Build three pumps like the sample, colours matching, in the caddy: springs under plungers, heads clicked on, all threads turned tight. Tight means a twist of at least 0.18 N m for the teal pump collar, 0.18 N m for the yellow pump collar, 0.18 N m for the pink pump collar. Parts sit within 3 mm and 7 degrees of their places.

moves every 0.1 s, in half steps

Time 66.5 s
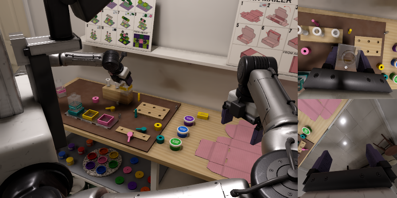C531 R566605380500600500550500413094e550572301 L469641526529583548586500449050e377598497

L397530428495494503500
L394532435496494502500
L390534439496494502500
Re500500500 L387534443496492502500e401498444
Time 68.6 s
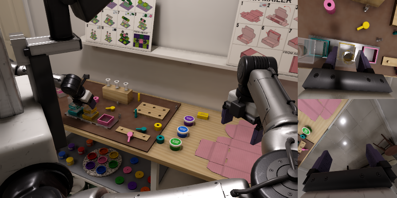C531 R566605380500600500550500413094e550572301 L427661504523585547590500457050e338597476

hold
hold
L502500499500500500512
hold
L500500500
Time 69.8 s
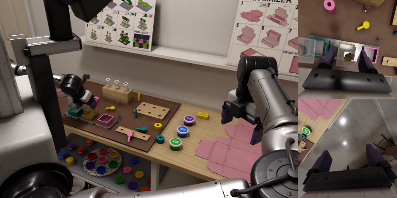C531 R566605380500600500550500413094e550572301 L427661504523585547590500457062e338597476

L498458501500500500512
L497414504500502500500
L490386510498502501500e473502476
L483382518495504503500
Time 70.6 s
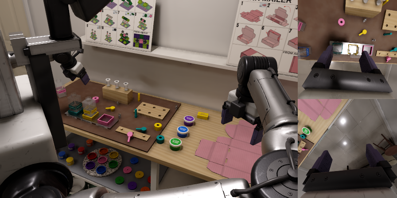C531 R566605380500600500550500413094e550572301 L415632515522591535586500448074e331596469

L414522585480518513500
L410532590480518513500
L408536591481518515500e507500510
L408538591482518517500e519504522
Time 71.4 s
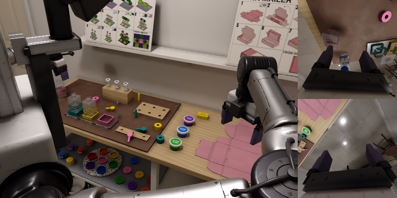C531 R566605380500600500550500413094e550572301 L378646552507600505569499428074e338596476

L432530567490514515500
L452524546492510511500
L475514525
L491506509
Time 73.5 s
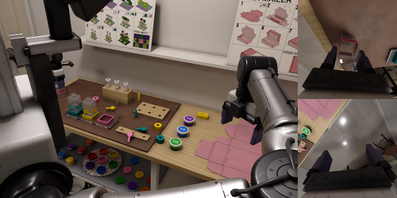C531 R566605380500600500550500413094e550572301 L369664561500600500565500424054e349597485

L500500500500500500496
L500500500
L500500500500500500496
hold
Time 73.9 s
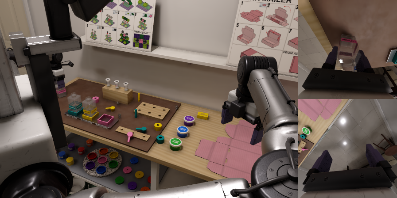C531 R566605380500600500550500413094e550572301 L370664561500600500565500424050e349597485

hold
hold
L507470496
L518440490500496500500
L543422474498492501500
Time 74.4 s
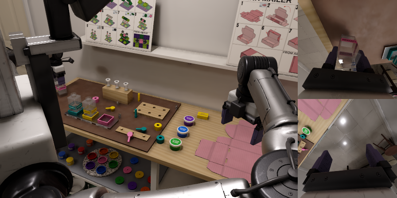C531 R566605380500600500550500413094e550572301 L372656560500600500567500426050e347596483

L569422460496488502500e481500490
L591432446496484502500
L600442437496484502500
L605452429498484501500
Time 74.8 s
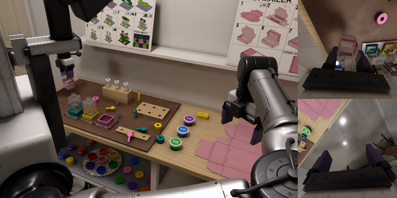C531 R566605380500600500550500413094e550572301 L391642548498600499574501433050e345596481

L604458428497486499500
L606464422497486499500
L605466420497488499500
L603466417498488501500
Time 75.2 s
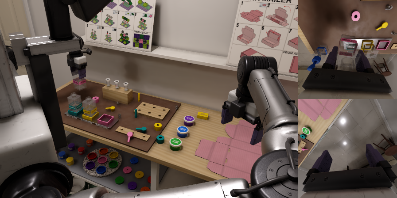C531 R566605380500600500550500413094e550572301 L412634532498600498580501440050e347595483

L599468414497488499500
L599474410497488499500
L597480406497488499500
L593490404498486501500
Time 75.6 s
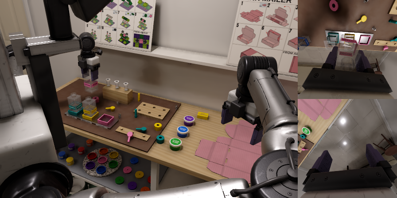C531 R566605380500600500550500413094e550572301 L429629516498600498585501447050e354595488

L588506402499486498500
L575534412501488497500
L562560425503490496500
L544588447502492499500
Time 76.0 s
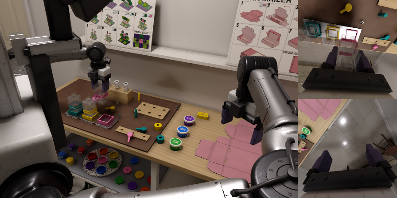C531 R566605380500600500550500413094e550572301 L446637496500600500589500455050e363596492

L528602464502494499500
L513594482
L505568493
L502536499
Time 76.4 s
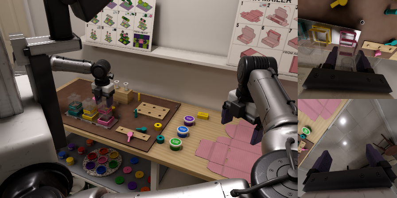C531 R566605380500600500550500413094e550572301 L448654493500600500590500457050e367600494

L500512500
hold
hold
L498502501
L498504501500502500500
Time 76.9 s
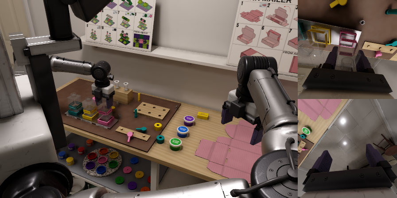C531 R566605380500600500550500413094e550572301 L448655493500600500590500457050e367600494

L498510501
L500514500
L500522500
L500526500
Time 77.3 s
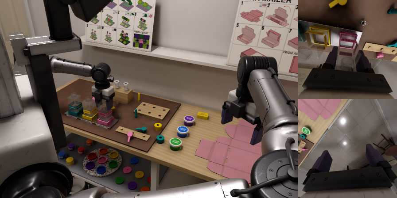C531 R566605380500600500550500413094e550572301 L448658493500600500590500456050e367600494

L500520500
hold
hold
hold
L500500500499500498512
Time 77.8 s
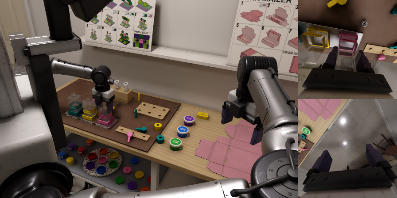C531 R566605380500600500550500413094e550572301 L448661493500600500590500456050e368601494

hold
L500500500500500500500
hold
hold
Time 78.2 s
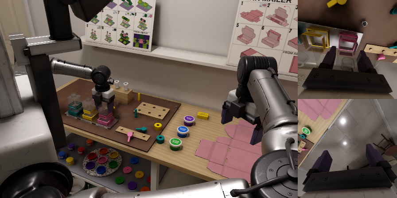C531 R566605380500600500550500413094e550572301 L448661493500600500590500456059e367601494

hold
hold
hold
L500466500
L500434504500500500496
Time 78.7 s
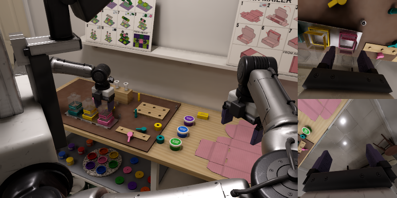C531 R566605380500600500550500413094e550572301 L448659493500600500590500456062e367601494

L498428526
L497444549
L496464584504498498500
L493478613507498496496
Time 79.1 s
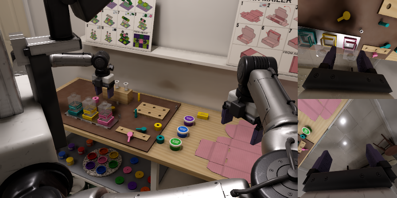C531 R566605380500600500550500413094e550572301 L448646503501600501590499456058e366599493

L488490629508500498496
L487496635510500497497
L485502636511498496500
L485504636511498496500
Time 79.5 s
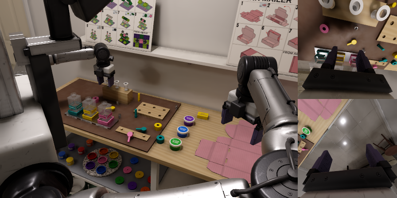C531 R566605380500600500550500413094e550572301 L445645533504600507590500457052e369599494

L488504632510500497500
L489506622510500497500e544506515
L490510599508498498500e541502512
L493510570508498498500
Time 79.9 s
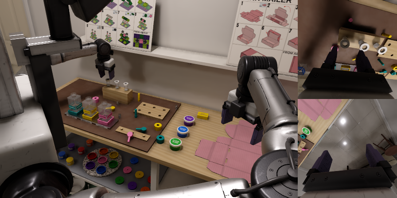C531 R566605380500600500550500413094e550572301 L443646556506599512591500458052e377600497

L498508538
hold
hold
hold
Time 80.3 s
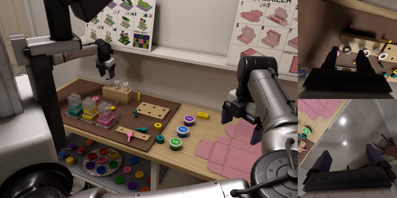C531 R566605380500600500550500413094e550572301 L443647559506599514591500458052e380601497

L500526500500500500495
L500546500
L499538498
L499514498
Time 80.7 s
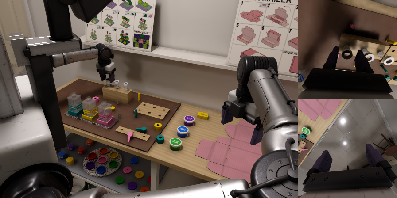C531 R566605380500600500550500413094e550572301 L443654559506599514591500458047e380602497

L498502501500500500495
hold
L500500500500500500495
hold
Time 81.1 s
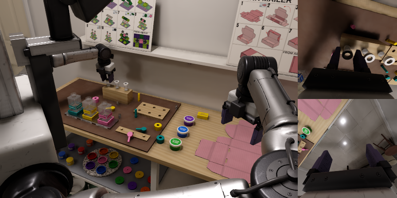C531 R566605380500600500550500413094e550572301 L443654559506599514591500458037e380602497

L500500500500500500495
hold
L500500500500500500495
hold
